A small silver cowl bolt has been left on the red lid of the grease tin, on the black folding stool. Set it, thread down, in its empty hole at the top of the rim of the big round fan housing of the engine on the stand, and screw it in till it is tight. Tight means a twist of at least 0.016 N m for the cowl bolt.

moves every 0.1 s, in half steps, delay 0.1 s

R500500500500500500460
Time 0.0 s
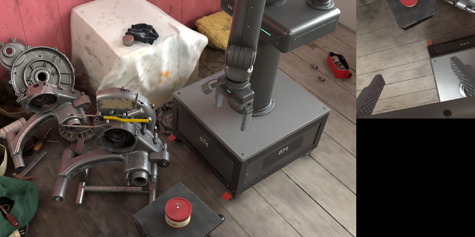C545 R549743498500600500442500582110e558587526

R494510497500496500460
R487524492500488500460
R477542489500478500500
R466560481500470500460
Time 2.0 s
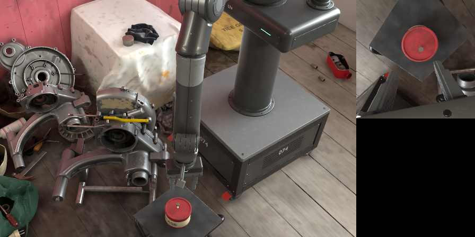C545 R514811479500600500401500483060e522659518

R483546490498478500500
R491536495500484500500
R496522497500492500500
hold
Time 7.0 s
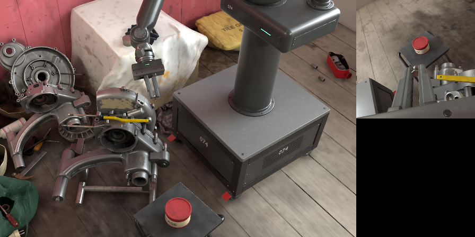C545 R489770555524545414403503475011e518692681

R454490578463510515500e579540538
R449496571465512517500e564540521
R444504567467512517500e549544507
R439512556469514520500e532548490
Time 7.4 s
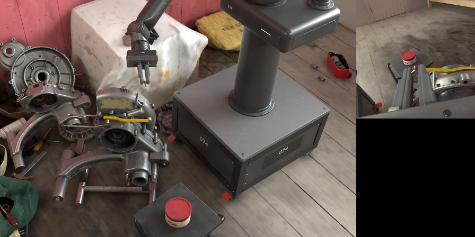C545 R478769571512524404402486485011e532701686

R437518545469514520500e513548478
R441520532473514518500e488532472
R447518519478512515500e468514471
R458516508484510512500e464504473
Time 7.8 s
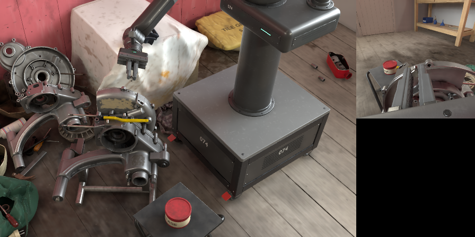C545 R465773578501505400404471498011e530707681

R471514504491508509500e471502478
R484508502495504505500e484500488
hold
hold
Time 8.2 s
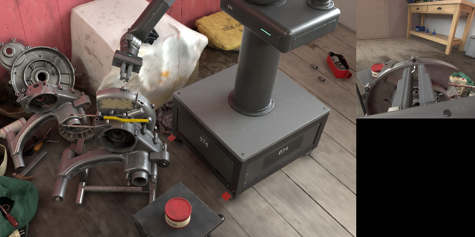C545 R461775579497500400406467503011e526708678

hold
R501500494
R502502486500498500500
R501502480500496500500
R501502480e482498487
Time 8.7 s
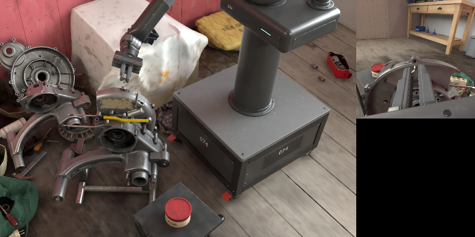C545 R462776577498500400406467502011e525708676

R501502482
R500502486
R500500488
R499498490
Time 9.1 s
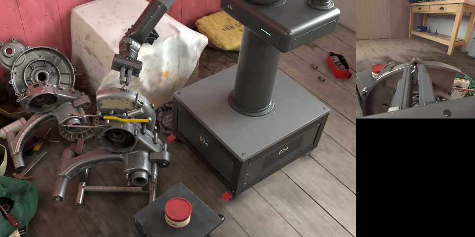C545 R462776573499500400406467501011e523708675

R499498492
R501500494
hold
R500500500500498500500
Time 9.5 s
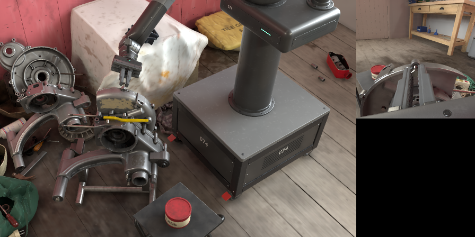C545 R462776572499500400406467501011e523708675

hold
hold
R500502498
hold
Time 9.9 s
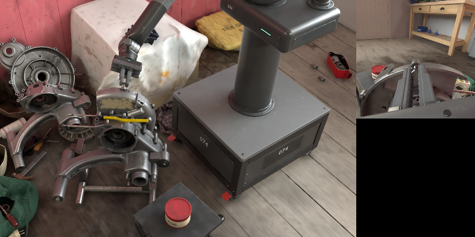C545 R462776572499500400406467501011e523708674

hold
R500500498501500490500
R500500498501500476500
R500500498499500453500
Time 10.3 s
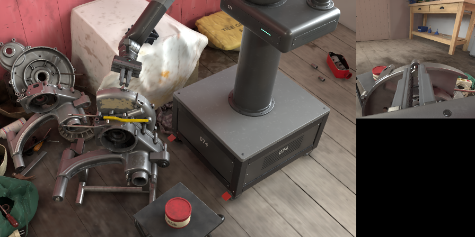C545 R462776572499500400403475501011e522707674

R500498498498500427500
R500498498499498409500
R500498498500498405500
R500498498500498403500
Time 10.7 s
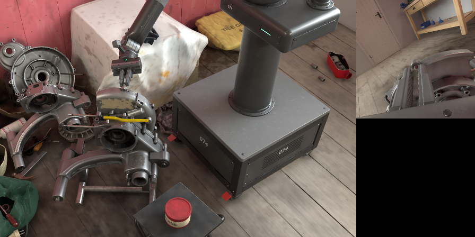C545 R462776572499500400406535501011e515701673

R500498498500498403500
R500498498498498405500
R500498498498498405500
R500498500500498405500
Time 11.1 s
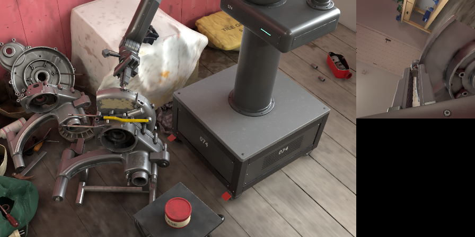C545 R462776572499500400453588500011e507694669

R500498500500498403500
R500498500500498403500
R500498498498498405500
R500498498498500405500
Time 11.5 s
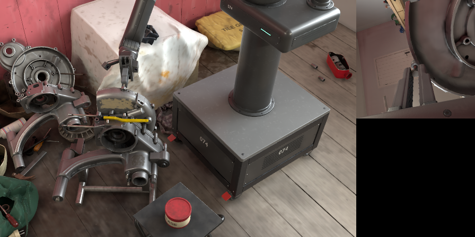C545 R462776572499500400522598500011e500689664

R500498498500500405500
R500498498500498405500
R500498498498498405500
R500498500498498405500
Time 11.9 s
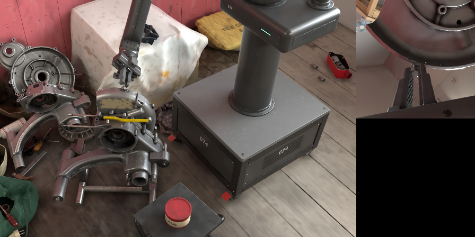C545 R462776572499500400581559499011e495684658

R500498500500498403500
R500498498500498403500
R500498498498500405500
R500498498498500405500
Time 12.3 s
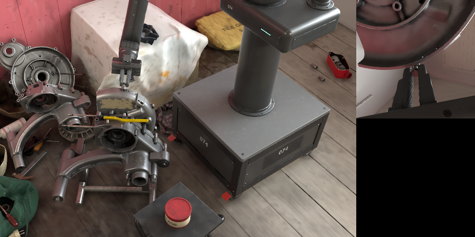C545 R462776572499500400600492499011e490681652

R500498498500498405500
R500498498500498405500
R500498498498500403500
R498498500498500403500
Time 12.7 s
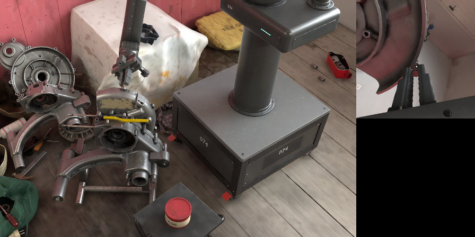C545 R462776572499500400570428499011e487679646

R498498498498498405500
R498498500500498405500
R498498498500498405500
R498498500500500405500
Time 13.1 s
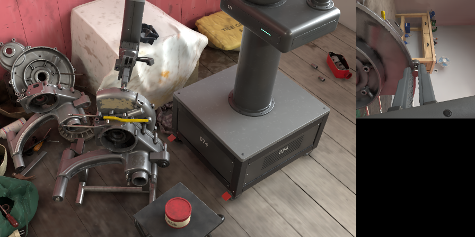C545 R462776572500500400506400500011e484678641

R498498498498500403500
R498498498498500403500
R498498500498500405500
R500498500500498405500
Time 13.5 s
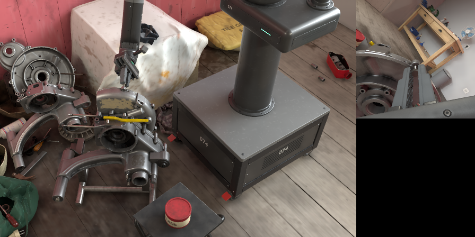C545 R462776572499500400439421501011e483677636

R498498498500498405500
R500498498499500411500
R500498498498500443500
hold
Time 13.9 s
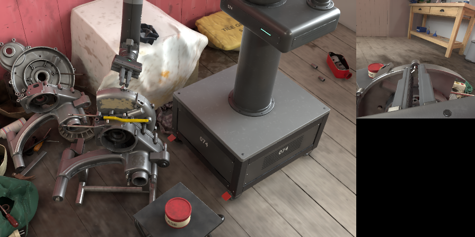C545 R462776572499500400405469501011e481677633

hold
hold
R500500500500500500500
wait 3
R500500500500500500510
R500500500500500500508
hold
hold
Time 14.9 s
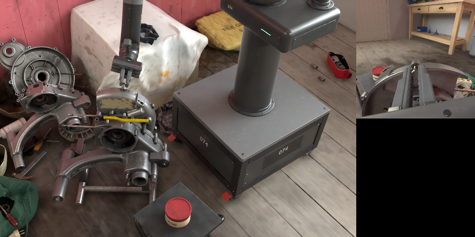C545 R462776572499500400405470501011e482677633

hold
hold
R500498500499500518500
R500498500501500561500
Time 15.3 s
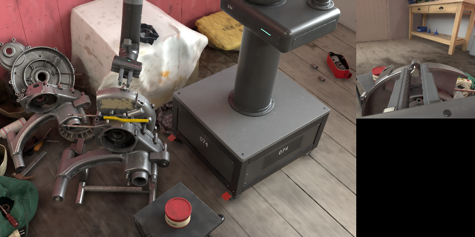C545 R462776572499500400405469501019e482677633

R500498500502500597500
R500498500500500611500
R500500498500500611500
R500500500502500611500
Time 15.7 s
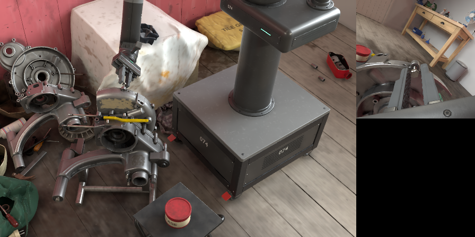C545 R462776572500500400447415501019e483677638

R500500500502500613500
R500500500500502613500
R500500500500502613500
R500500500502502613500
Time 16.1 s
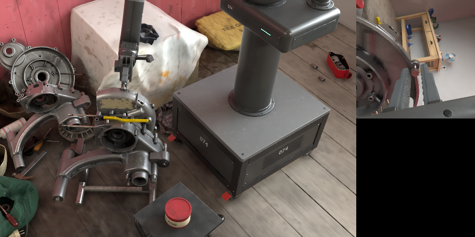C545 R462776572499500400528404500019e485679643

R500498500502500613500
R500498500502500611500
R500500500500500611500
R502500502500500613500
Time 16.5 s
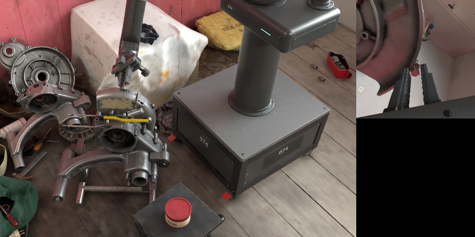C545 R462776572499500400590456499019e489680650

R500500502502500613500
R500498500502500613500
R500500500500500613500
R500500500500502611500
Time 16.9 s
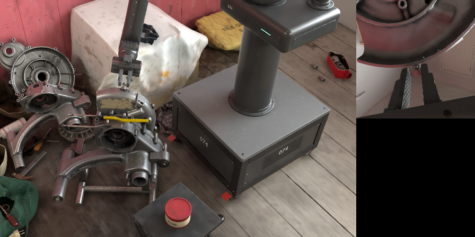C545 R462776572500500400593538500019e493683656

R500500500500502611500
R500500500502500613500
R500500502502500613500
R502500500500500611500
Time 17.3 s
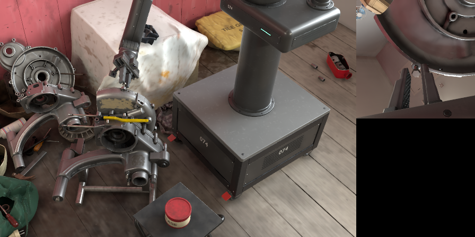C545 R462776572499500400534594500019e499688663

R502500500500500611500
R500498500502500613500
R500498502502502613500
R500500500500502611500
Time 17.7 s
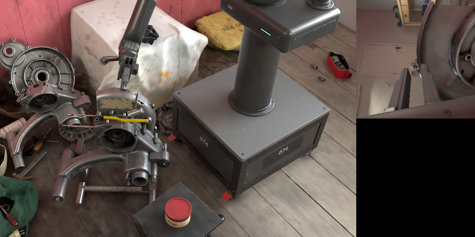C545 R462776571500500400453588500019e507694669

R500500500500500611500e530528516
R500500500502500613500e523518511
R500500500502500613500e529524512
R502500500500500611500e538534514
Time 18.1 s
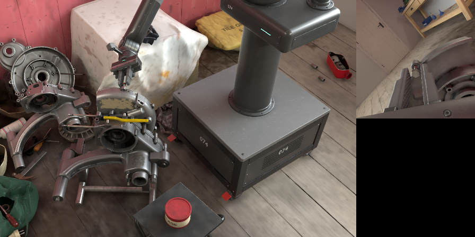C545 R462776571500500400403524500019e514700672

R500500502500502595500
R500500502500502553500
hold
hold
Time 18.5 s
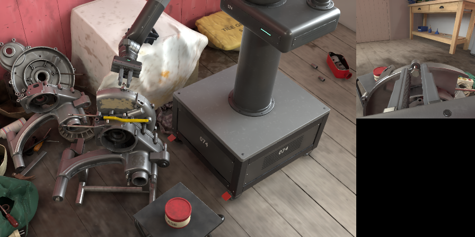C545 R462776572499500400405470501019e519705674

R500498498500500500481
hold
R500500500
hold
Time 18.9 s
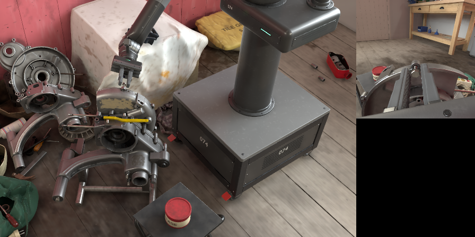C545 R462776571499500400405470501014e519705674

hold
hold
R500500500
R500500498
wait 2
R501500496501500496500
R500500498501500468500
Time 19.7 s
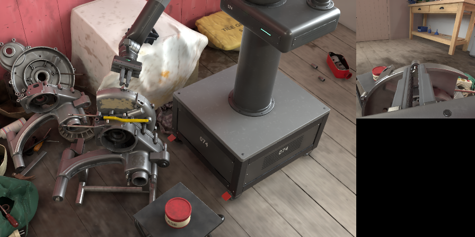C545 R462776571499500400404471501011e519705674

R500500498500498431500
R500500498499498411500
R500500498499498407500
R500500498499498407500
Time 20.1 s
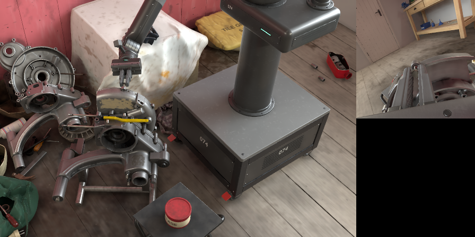C545 R462776571499499400404528501011e512699672

R500500498499498407500
R500500498500498405500
R500500498500498405500
R500500498499498407500
